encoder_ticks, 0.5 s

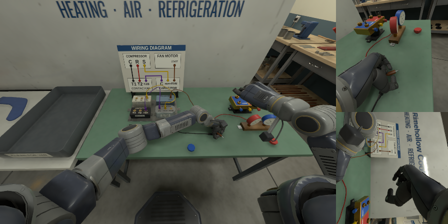R joints 97 65 -70 122 73 -47 -46, 484 -343 246, 74 -29 -61, 55 77 31, 15, tips 17 26 106, 17 68 108, 7 44 74, -10 40 66, -22 39 59. L joints -22 62 -65 48 70 -46 15, 432 -308 2, -36 -28 -89, -63 78 0, 10, tips 18 -29 107, 18 -64 108, 6 -44 74, -10 -40 65, -21 -38 59. Torso joints 530. Base. Camera 112 -4 569, 67 -2 -74, -2 -100 0
3148,2788,1257,3440,2876,1514,1526,15,17,26,106,17,68,108,7,44,74,-10,40,66,-22,39,59,1793,2751,1312,2592,2848,1527,2218,10,18,-29,107,18,-64,108,6,-44,74,-10,-40,65,-21,-38,59,530,0,0,2048

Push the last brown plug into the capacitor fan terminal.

3147,2788,1257,3439,2876,1514,1525,15,17,25,106,17,68,108,7,43,73,-10,40,66,-21,39,59,1786,2745,1319,2572,2863,1531,2185,0,17,-34,107,19,-53,108,6,-44,74,-10,-40,65,-22,-39,59,530,0,0,2048
